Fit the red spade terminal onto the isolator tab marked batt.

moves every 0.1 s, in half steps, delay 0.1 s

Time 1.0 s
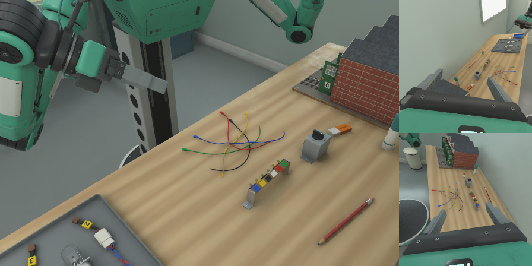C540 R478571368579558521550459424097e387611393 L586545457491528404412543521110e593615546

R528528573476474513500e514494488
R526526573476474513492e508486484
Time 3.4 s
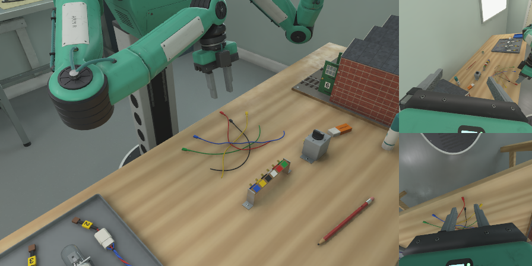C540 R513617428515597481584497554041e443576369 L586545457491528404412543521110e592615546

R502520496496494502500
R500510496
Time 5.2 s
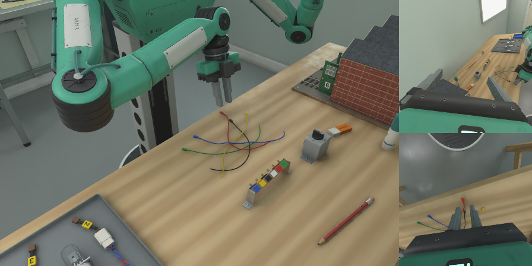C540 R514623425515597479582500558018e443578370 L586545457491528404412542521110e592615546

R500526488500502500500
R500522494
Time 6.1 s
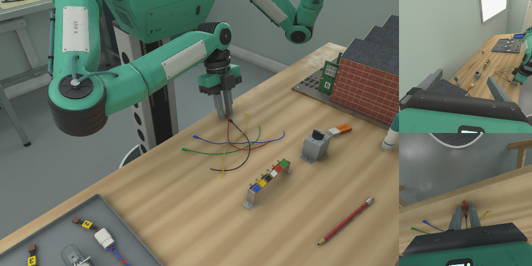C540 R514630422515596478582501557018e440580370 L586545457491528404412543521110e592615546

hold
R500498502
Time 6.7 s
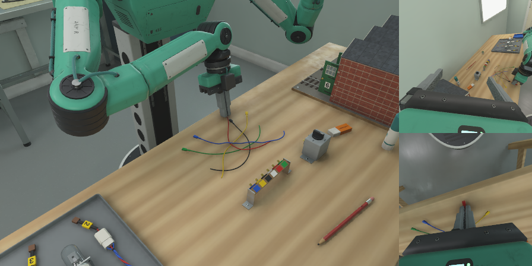C540 R515630423514597478582501557003e441580370 L586545457491528404412542521110e592615546

R508478506500502498500
R514466506502512490500
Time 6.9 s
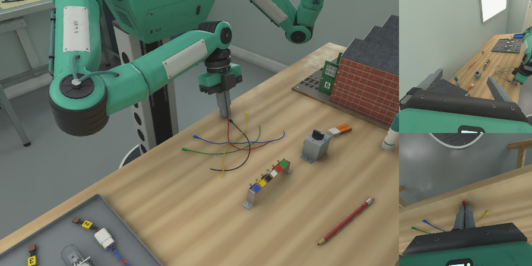C540 R515629423514597478582501557003e441580370 L586545457491528404412543521110e592615546

R518454503505524482500
R526446497505530478500
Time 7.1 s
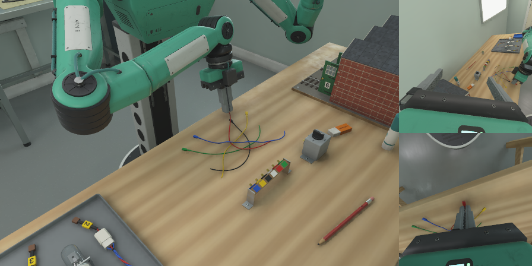C540 R517626423516596478584498554003e443579370 L586545457491528404412542521110e592615546

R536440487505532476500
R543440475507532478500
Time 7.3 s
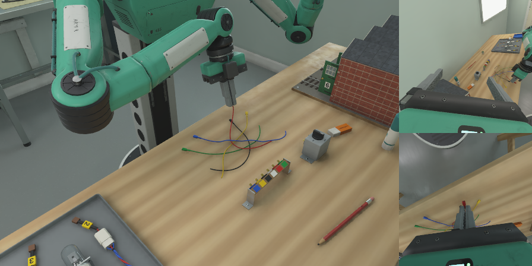C540 R519620423522595478589490544003e443578370 L586545457491528404412543521110e592615546

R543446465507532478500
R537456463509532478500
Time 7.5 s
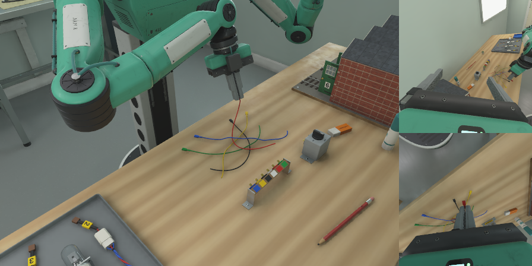C540 R524613421527594477593482533003e444577370 L586545457491528404412543521110e592615546

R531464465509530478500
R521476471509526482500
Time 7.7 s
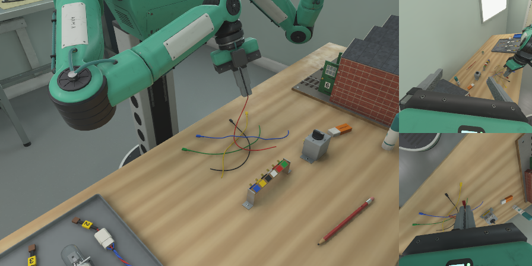C540 R528609416531592476594473520003e443576369 L586545457491528404412542521110e592615546

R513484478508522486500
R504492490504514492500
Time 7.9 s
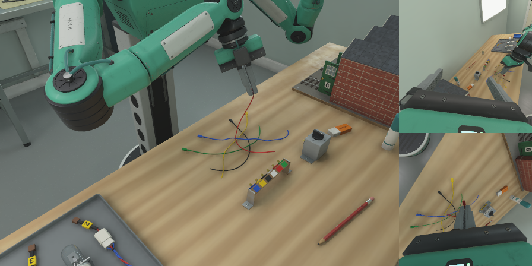C540 R531606413535590476594466510003e442577369 L586545457491528404412542521110e592615546

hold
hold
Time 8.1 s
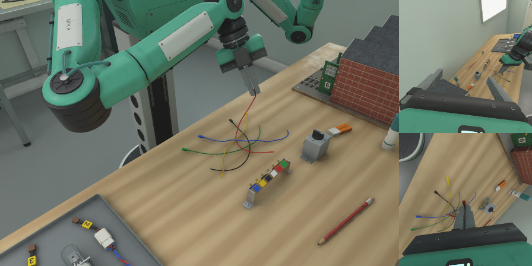C540 R532605411537590475593463504003e441577369 L586545457491528404412543521110e592615546

hold
R498500498504508494500
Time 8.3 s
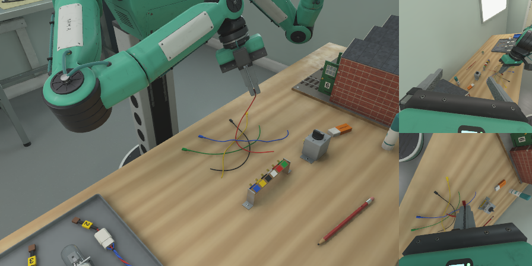C540 R532605412537590475593463504003e441577369 L586545457491528404412542521110e592615546

R500500496508518488500
R502500492512524486500
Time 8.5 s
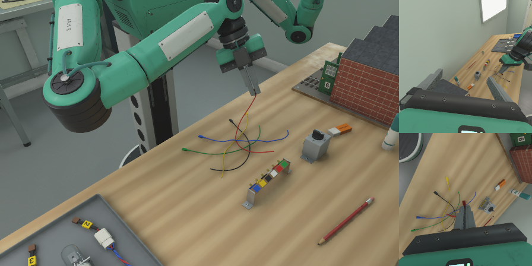C540 R532605411538589475592461501003e441578369 L586545457491528404412542521110e592615546

R504502490516526484500
R506504490516528484500
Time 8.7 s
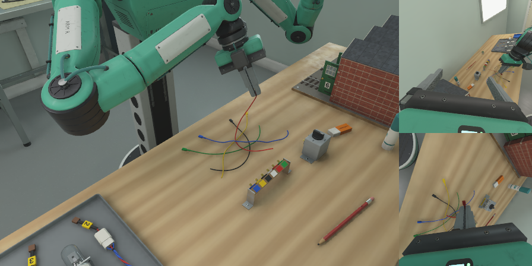C540 R532605411540589476591458494003e439580369 L586545457491528404412543521110e592615546

R508504490516530484500
R510506490518530487500
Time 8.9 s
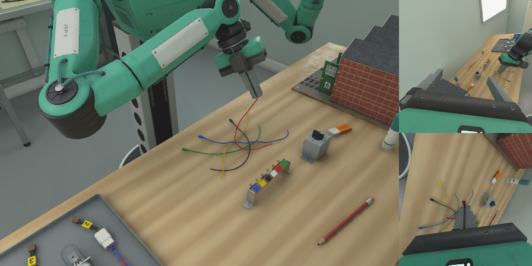C540 R533606410542588477587454482003e437583370 L586545457491528404412542521110e592615546

R510508490518530487500e490534512
R510508490518530487500e492534514
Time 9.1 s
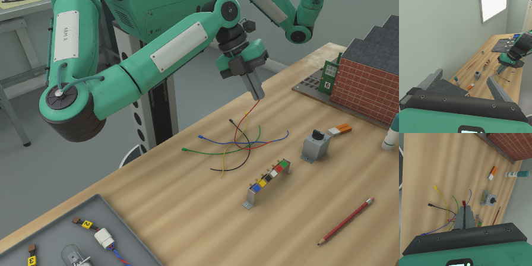C540 R535607408545587478580450466003e436585371 L586545457491528404412542521110e592615546

R510508490520530489500e492532512
R510508492520530491500
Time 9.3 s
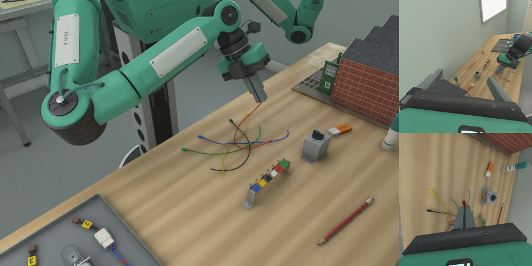C540 R536608407547586479573449454003e435589372 L586545457491528404412542521110e592615546

R510508494520530491500
R510510494520530491500
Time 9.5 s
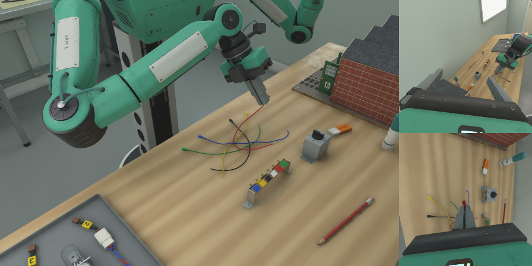C540 R537609406548586480565451442003e435592374 L586545457491528404412542521110e593615546

R510512494520528493500
R510510494520530495500
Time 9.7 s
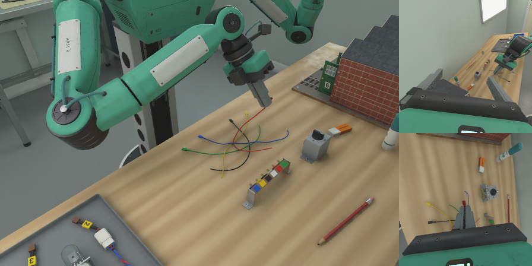C540 R538610405548585481556453432003e435595375 L586545457491528404412542521110e593615546

R510510494520530495500
R510512496520530497500
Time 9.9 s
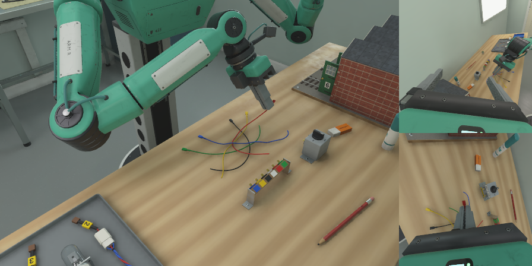C540 R539611405549586482550456425003e435598377 L586545457491528404412543521110e593615546

R510512496520530499500
R510510496520530499500
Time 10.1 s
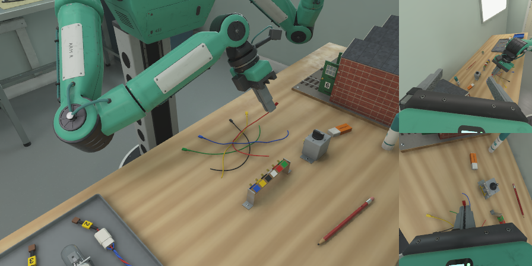C540 R541613404548586484537463415003e436600378 L586545457491528404412542521110e593615546

R510510496520532501500
R510512496520532503500
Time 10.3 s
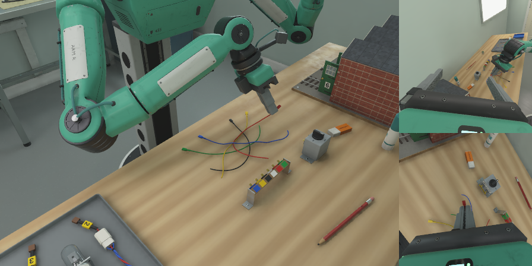C540 R543614404547587485527470409003e437602380 L586545457491528404412542521110e593615546

R510510496520530503500
R510510496520530505500
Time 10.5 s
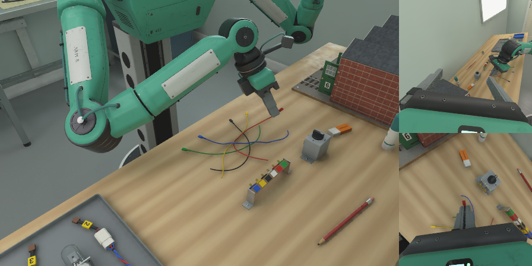C540 R544616403544589486516477404003e439604382 L586545457491528404412543521110e593615546

R510510498520532507500
R510508498518532509500
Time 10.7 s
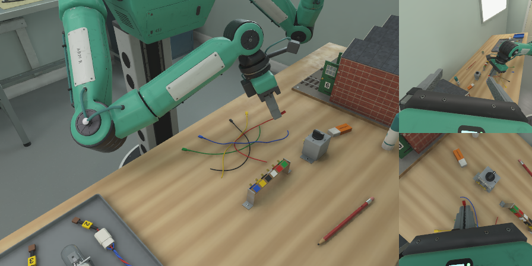C540 R545617403541590488505485401003e442606383 L586545457491528404412542521110e593615546

R512508496516532510500
R512508494516532510500
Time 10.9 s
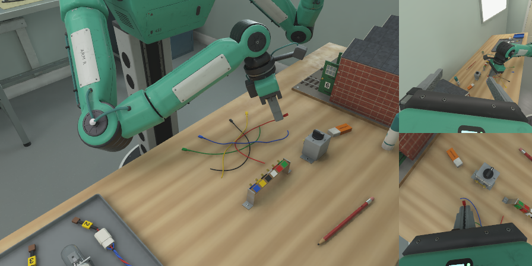C540 R546618402538592490496491401003e445607385 L586545457491528404412542521110e593615546

R512508496516530512500e530484499
R512506496516530514500e528470489
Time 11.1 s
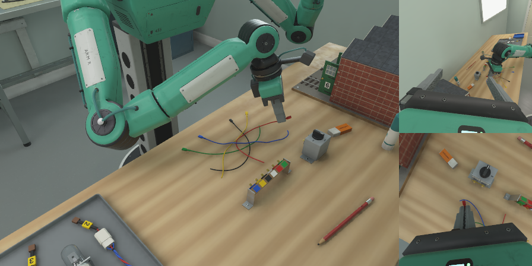C540 R548619402532594492481498402003e448607387 L586545457491528404412542521110e593615546

R512504494514530514500e530464487
R512506494514530516500e532466489
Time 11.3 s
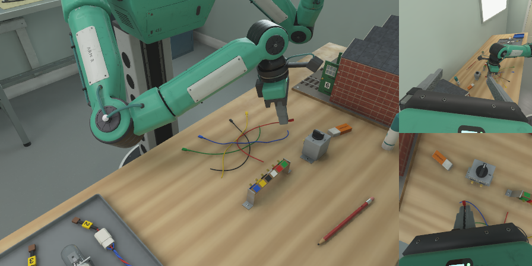C540 R550620401527596494470502405003e452604385 L586545457491528404412543521110e593615546

R512504494513530518500e532458487
R510502494511530518500e534448485
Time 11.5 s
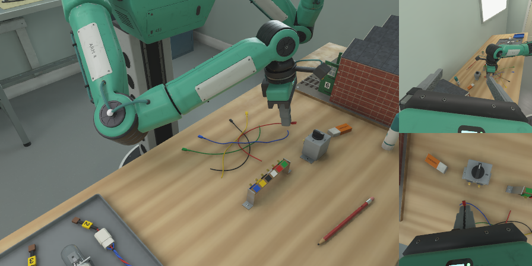C540 R551621401520598496459505409003e455600384 L586545457491528404412543521110e593615546

R508500496509528520500e535442483
R506500498509528522500e536442487
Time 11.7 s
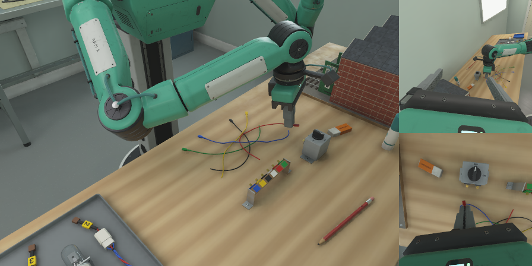C540 R553622400513599499449506414003e459595382 L586545457491528404412542521110e593615546

R506498500509526522500e536442491
R504496502507522518500e530448493
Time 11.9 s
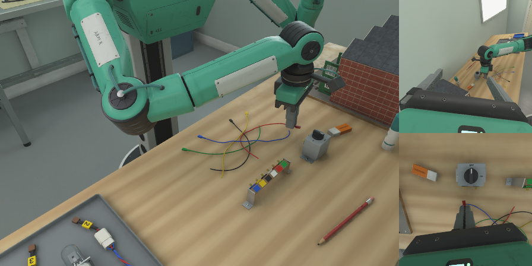C540 R554622400505600501439504421003e462589381 L586545457491528404412542521110e593615546

R500496500506518516500e526460497
R498496500502512510500
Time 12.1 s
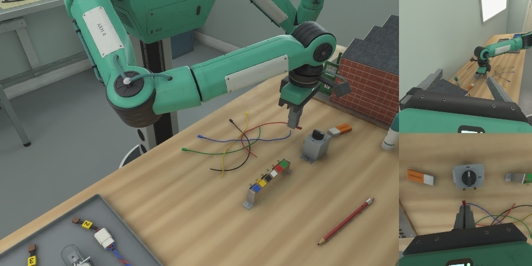C540 R555622400498600504433502426003e466583380 L586545457491528404412542521110e592615546

R500496500502504504500
hold
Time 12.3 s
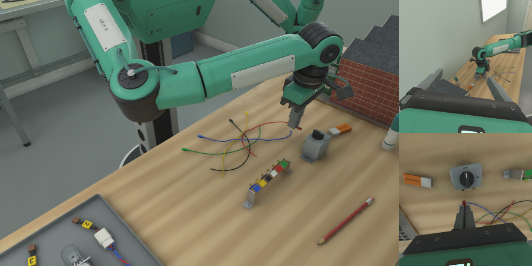C540 R555621400494600506429500430003e468580380 L586545457491528404412542521110e593615546

R496498500500500500500
hold
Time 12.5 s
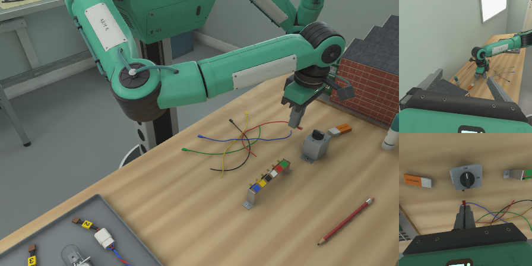C540 R555621400493600507429500430003e468580380 L586545457491528404412542521110e593615546

hold
R500500496502502502500
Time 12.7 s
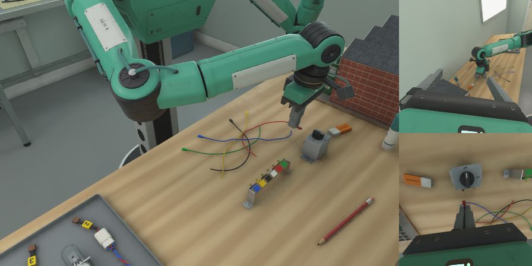C540 R555621400493600506429499430003e468580380 L586545457491528404412543521110e593615546

R504502492504502502500
R506504488508500502500
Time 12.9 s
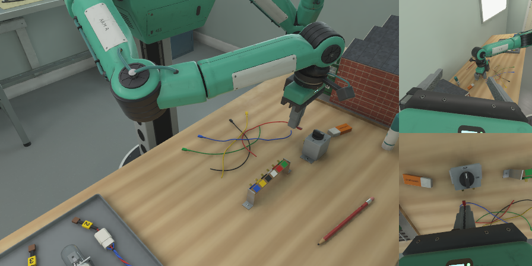C540 R555621399492599507428499430003e468580380 L586545457491528404412543521110e593615546

R506504488508500504500
R506502490506502502500
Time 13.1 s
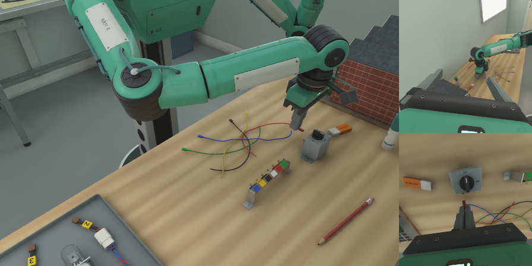C540 R556622399492599508428500430003e469580381 L586545457491528404412542521110e593615546

R504498494
R500498496
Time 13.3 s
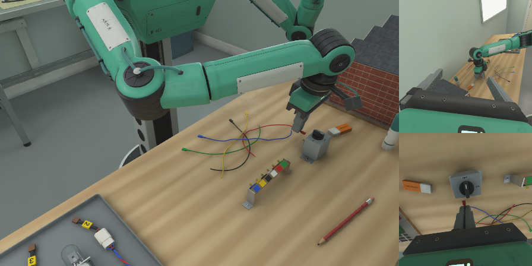C540 R557622397490599512428501431003e470580381 L586545457491528404412542521110e593615546

R498498498500500500500
R498498500
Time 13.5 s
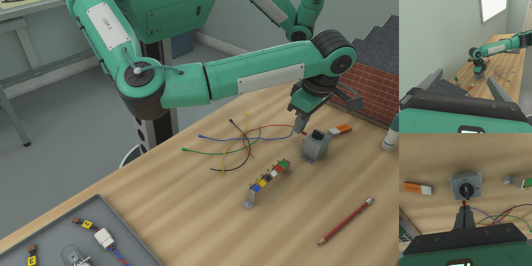C540 R557622396490599512428502431003e470580381 L586545457491528404412542521110e593615546

hold
hold
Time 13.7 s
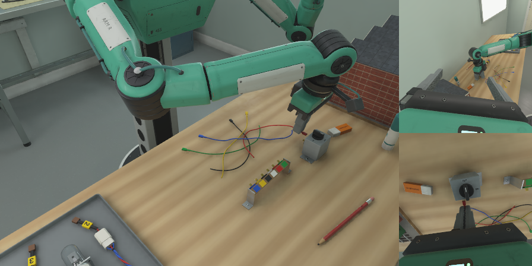C540 R557622396490599512428502431003e470580381 L586545457491528404412543521110e593615546

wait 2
R500498498
R502498496
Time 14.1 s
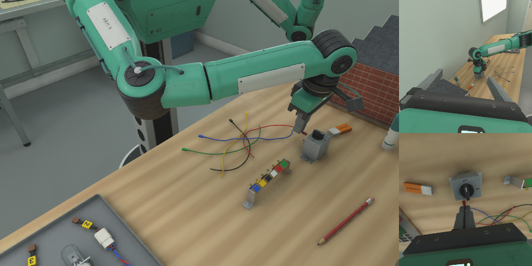C540 R557622396490599512428502431003e470580381 L586545457491528404412542521110e593615546

R502498496498500498500
R502498496
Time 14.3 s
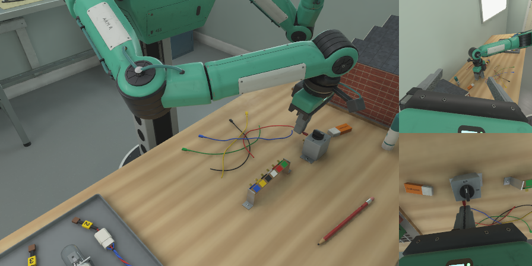C540 R558622396490599512428502431003e471580381 L586545457491528404412542521110e593615546

R504498494
R506498490
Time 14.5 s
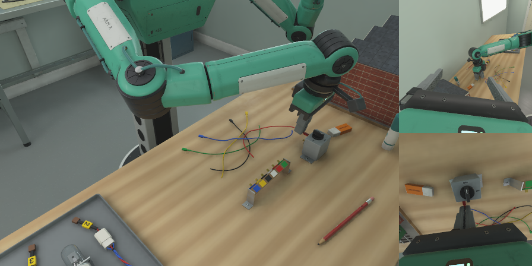C540 R558622396491599512428501431003e471580381 L586545457491528404412543521110e593615546

R508498488
R512498486
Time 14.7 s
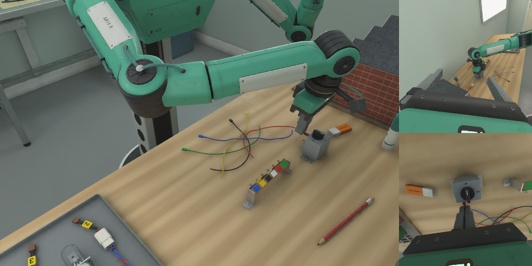C540 R558622395490599512428501431003e472579382 L586545457491528404412543521110e593615546

R512498484498500498500
R512498484
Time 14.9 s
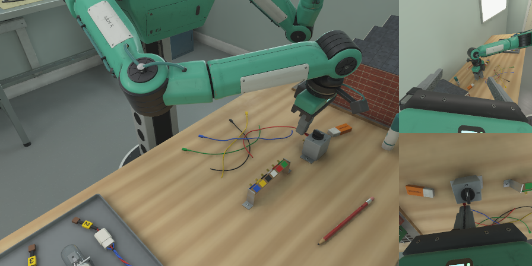C540 R559622395489599513428501431003e472579382 L585545457491528404412543521110e593615546

hold
hold
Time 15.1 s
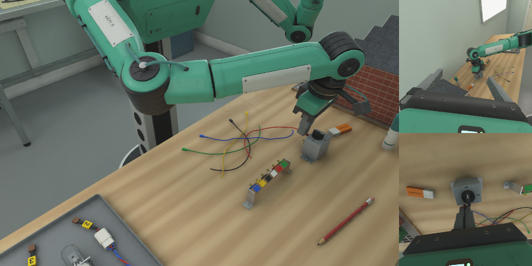C540 R559622394489598513428501431003e473579383 L586545457491528404412543521110e593615546

R504498494
R498498498
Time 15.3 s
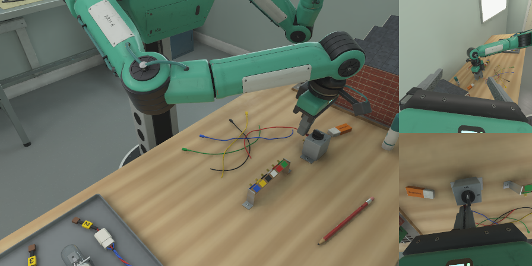C540 R559622394488598513428501431003e473579383 L586545457491528404412543521110e593615546

R496498502
R494498506
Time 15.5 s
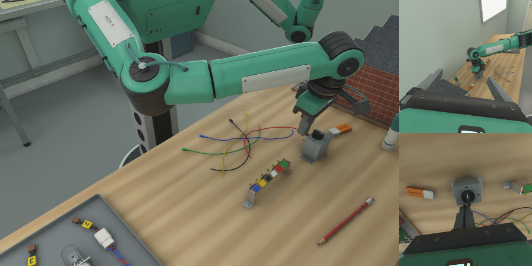C540 R559622394490599513428501431003e472579382 L586545457491528404412542521110e593615546

R494498506
hold
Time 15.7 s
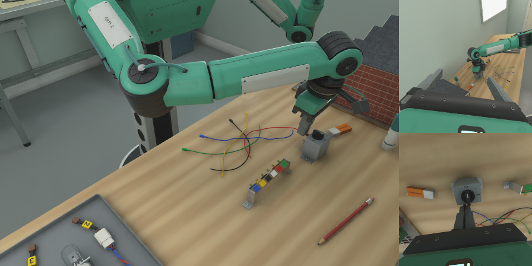C540 R559623394490599512428501431003e472579382 L586546457491528404412542521110e593615546

hold
L496498502
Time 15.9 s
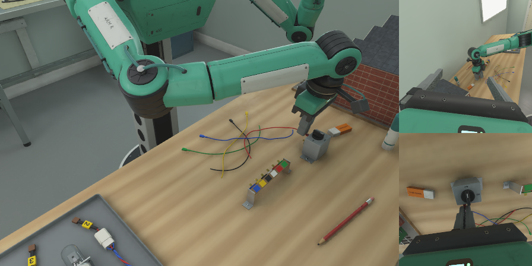C540 R559623394491599511428501431003e472579381 L586545457491528404412542521110e593615546

R494496506502500500510
R496496502502500500506
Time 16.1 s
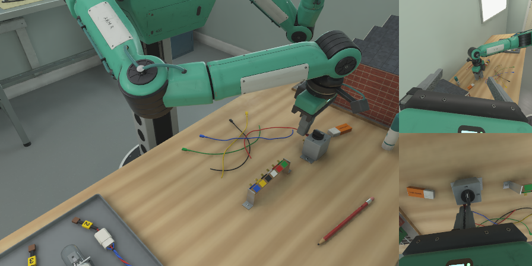C540 R559623394491599511428501431003e471579381 L586546457491528404412542521110e593615546

R498498498500500500505
hold
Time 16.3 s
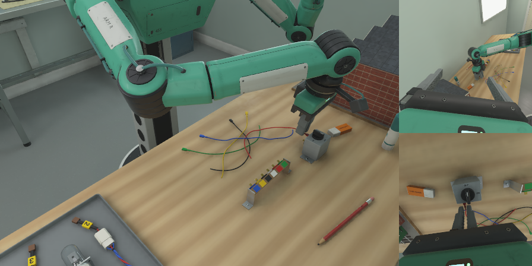C540 R559622395491599512428502431007e471579381 L586545457491528404412543521110e593615546

L498498500
hold
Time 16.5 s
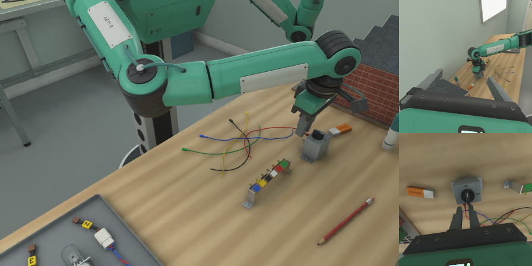C540 R559623394491599511428501431016e471579382 L586545457491528404412543521110e593615546

R498494500
R494484504496500496500
